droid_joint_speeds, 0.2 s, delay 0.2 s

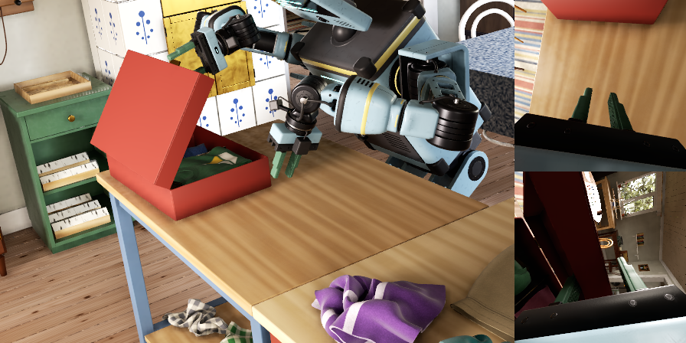R joints 147 28 -86 112 39 -89 -6, 618 -80 343, 97 -1 -26, 26 0 97, 58. L joints 124 60 -75 112 96 -79 -41, 532 242 128, 24 -33 -91, -97 0 -26, 29. Torso joints 283. Base. Camera 1334 1637 791, -43 -82 -38, -86 50 -11

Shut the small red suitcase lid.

[0.04, 0.02, 0.00, 0.09, 0.25, -0.07, 0.04, 0.45, 0.01, 0.00, 0.00, 0.00, 0.00, -0.01, 0.00, 0.74, -0.002, 0.000, 0.000, 0.00]
